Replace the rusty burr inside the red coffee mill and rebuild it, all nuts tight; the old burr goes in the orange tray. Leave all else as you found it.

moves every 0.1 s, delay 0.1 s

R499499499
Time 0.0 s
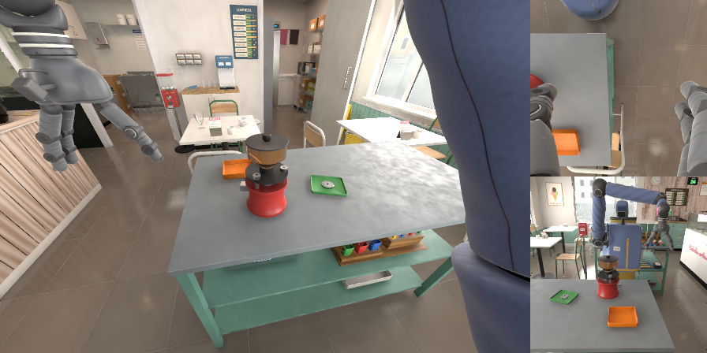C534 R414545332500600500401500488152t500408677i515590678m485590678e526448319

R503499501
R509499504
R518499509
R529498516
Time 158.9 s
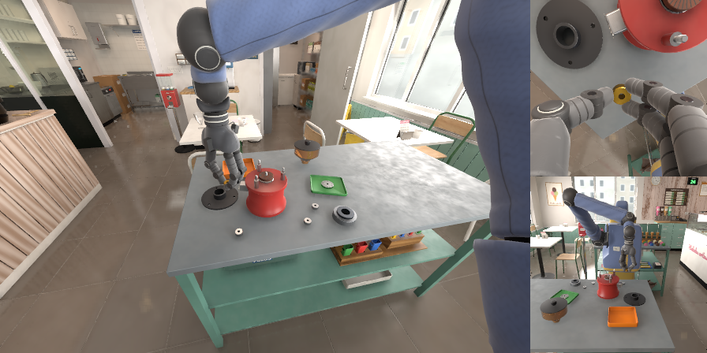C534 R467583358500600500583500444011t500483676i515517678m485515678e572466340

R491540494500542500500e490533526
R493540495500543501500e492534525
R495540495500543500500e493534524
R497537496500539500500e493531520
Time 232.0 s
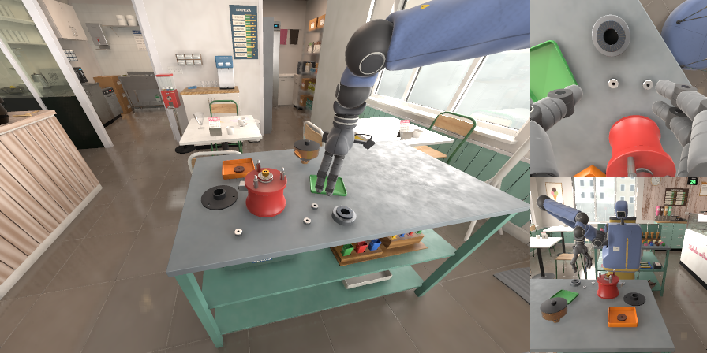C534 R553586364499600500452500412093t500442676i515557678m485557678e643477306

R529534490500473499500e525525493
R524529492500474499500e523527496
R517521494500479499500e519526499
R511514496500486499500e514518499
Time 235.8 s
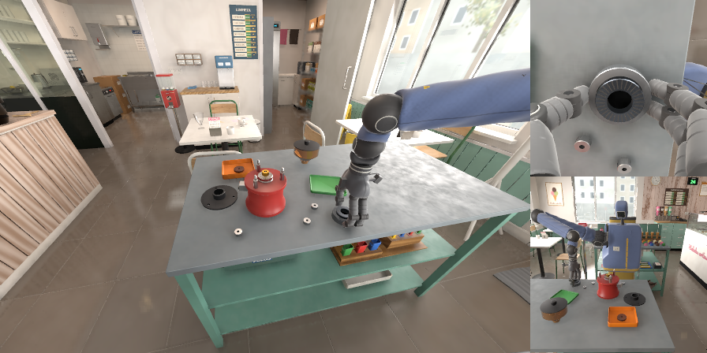C534 R569618360500600500507500400071t500453676i515546678m485546678e659501308

R499491499
R498483499
R492472501
R484462503
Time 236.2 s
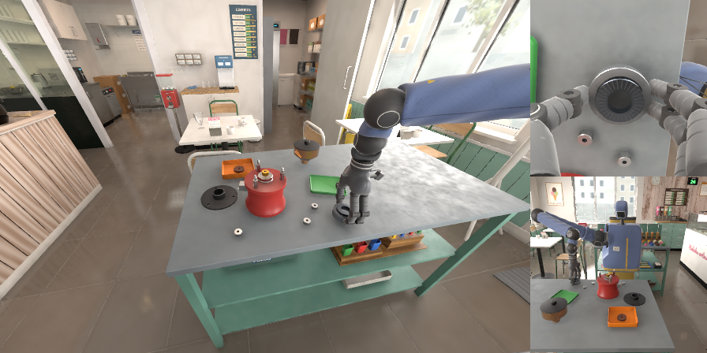C534 R568613360500600500507500400071t500453676i515546678m485547678e659500307

R475457506e480473504
R469458507e474471508
R467459508e474473508
R467460508e474474507
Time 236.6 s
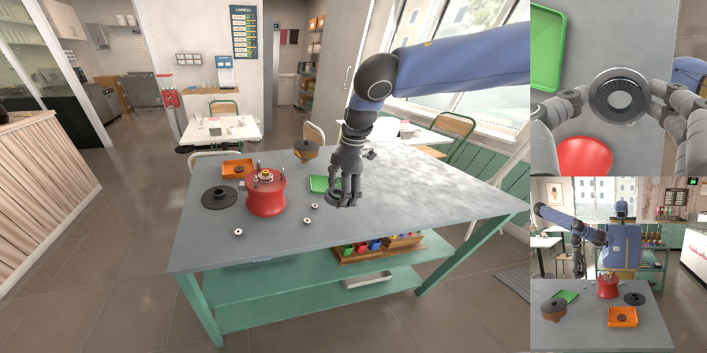C534 R557595363500600500506500400071t500453676i515546678m485547678e651488309

R467459508e473475506
R467459508e472476506
R464464508e471478508
R459469510e467480512
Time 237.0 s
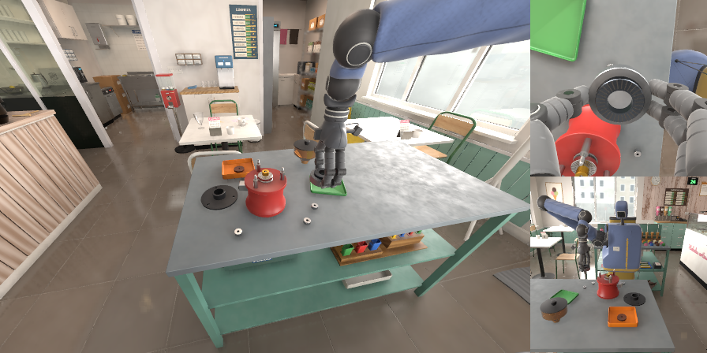C534 R545580367500600500507500400071t500453676i515546678m485547678e638476312

R455478511e463484517
R453486512e461488521
R452493512e461492522
R451496512e460495522
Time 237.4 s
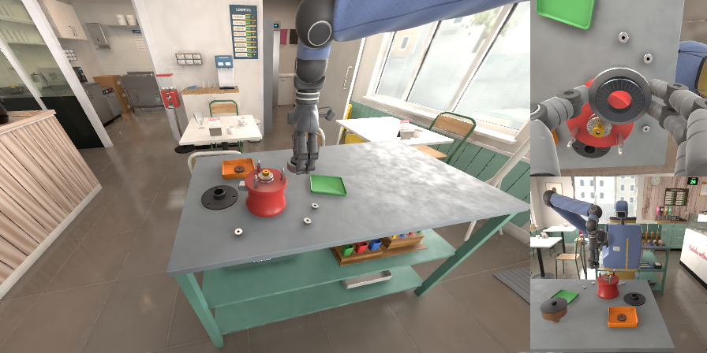C534 R526571372501600500506500400070t500453676i515546678m485547678e620467319

R453498511e461497521
R455499510e463499520
R465504507e472502517
R476509505
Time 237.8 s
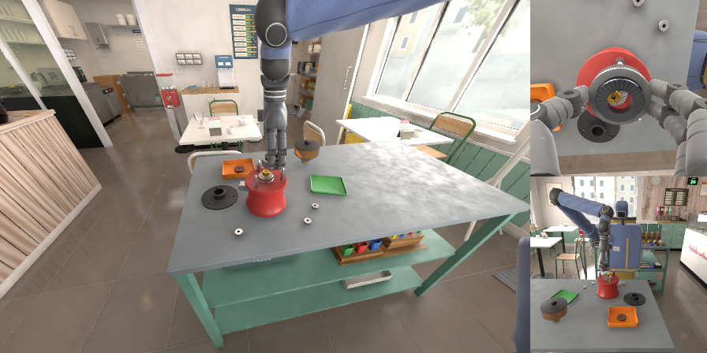C534 R503571378501600499507499400070t500453676i515546678m485547678e602464328

R488515502
R496520500
R500518499
R500511498
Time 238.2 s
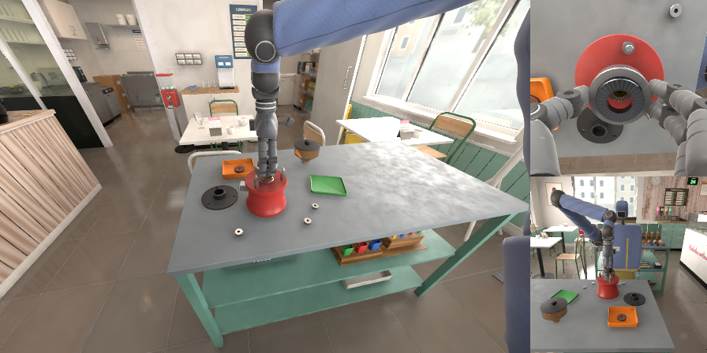C534 R499579379500600500507500400070t500453676i515546678m485547678e596468334

R499504498
hold
hold
hold
hold
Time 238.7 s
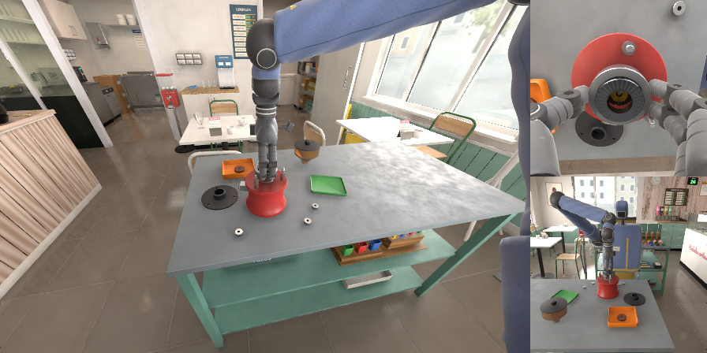C534 R499581379500600500507500400070t500453676i515546678m485547678e597470336

R500499498
R500501498
R499502498
R499503499
R499503499
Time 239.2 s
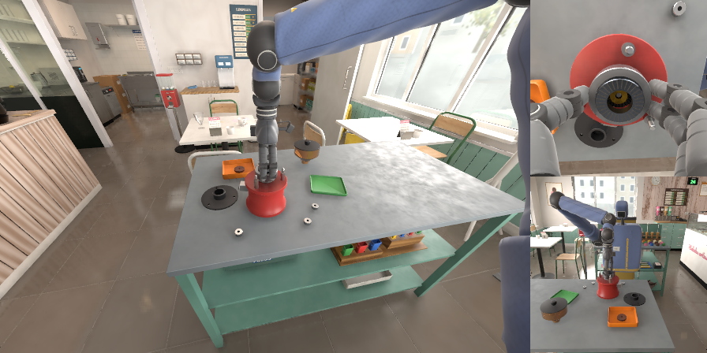C534 R499583379500600500507500400070t500453676i515546678m485547678e597470336

R499503499
R499502498e499501501
R499503498
R499503499
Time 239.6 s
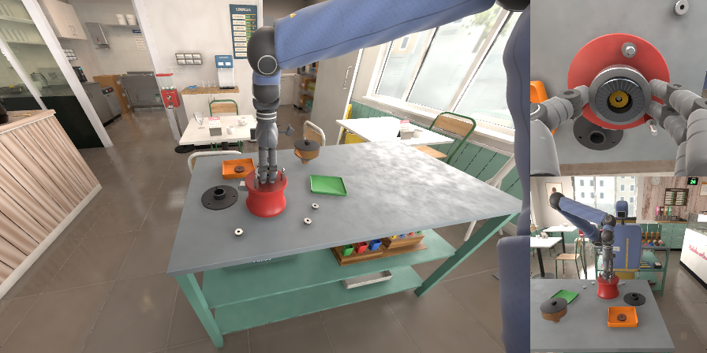C534 R499585379500600500507500400070t500453676i515546678m485546678e597471337

R499503499
R499503499
R499503499
R499503499
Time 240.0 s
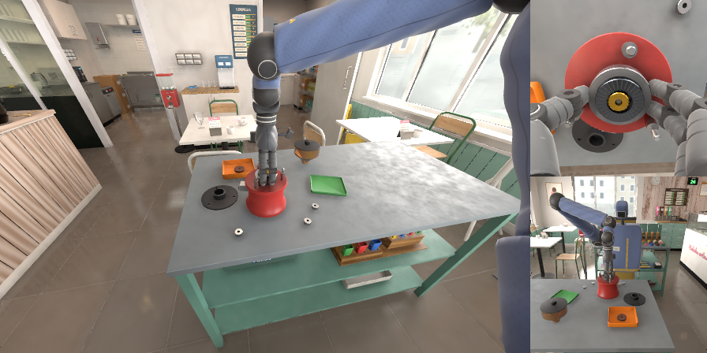C534 R499587379500600500507500400070t500453676i515546678m485546678e597472338

R499498499
hold
hold
hold
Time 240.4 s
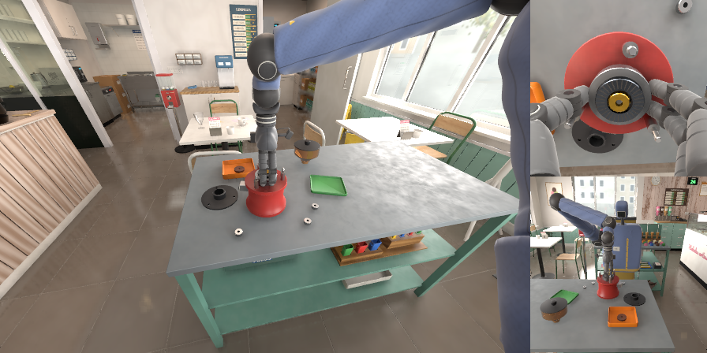C534 R499588379500600500507500400071t500453676i515546678m485546678e597472338

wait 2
R499499498t500516498i500487499m500487499
Rt500505500i500496500m500496500
Rt500499500i500501500m500501500
Rt500498500i500502500m500502500
Rt500497500i500504500m500504500
Rt500497500i500504500m500504500
Rt500493500i500507500m500507500
Rm500505500
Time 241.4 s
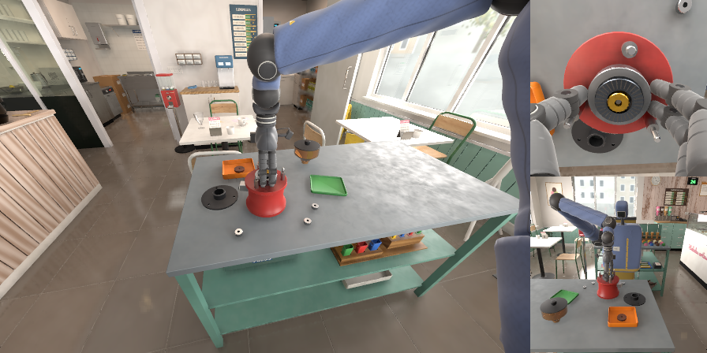C534 R499588379500600500507500400079t500449676i515550678m485550678e597472338

Rt500496500i500504500
hold
R500498499
R500492499
R499485499
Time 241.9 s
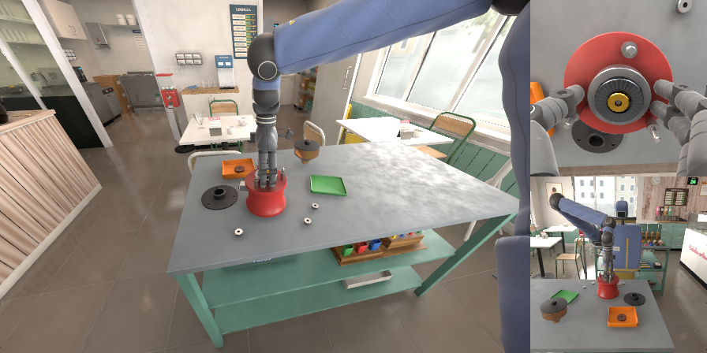C534 R499588379500600500507500400088t500444676i515554678m485554678e597472338

R498475499
R498469499
R496471499e496487490
R491477501500502500500t500504500i500496500m500496500e490489494
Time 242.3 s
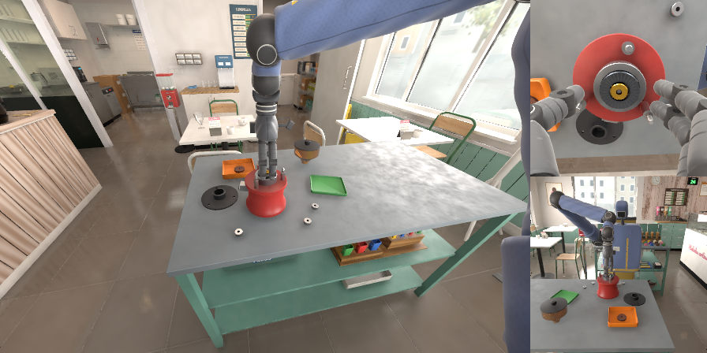C534 R499578379500600500507500400088t500444676i515555678m485554678e597468334

R478485503500506500500t500506500i500495500m500495500
R466492506500509499500i500496500m500496500
R456497508500510499500t500503500i500497500m500497500
R451499508500511500500t500505500i500495500m500495500e457503515
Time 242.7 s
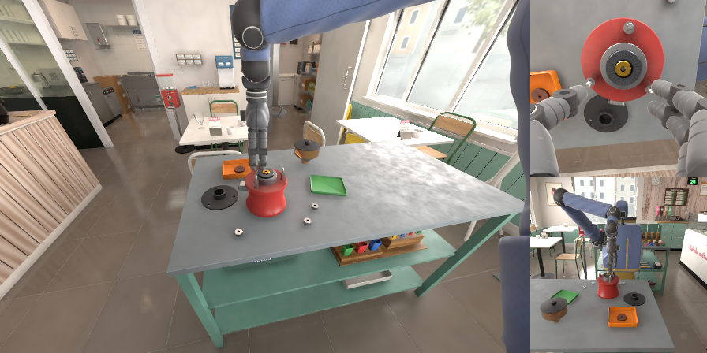C534 R490571381500600500499500400080t500449677i515551678m485551678e588465335

R450500508501511500500t500505500i500495500e456504514
R451501508501511500500t500505500i500495500m500495500e456507514
R455507508501511501500t500504500e460511514
R460515507501511501500t500511499i500491499m500491499
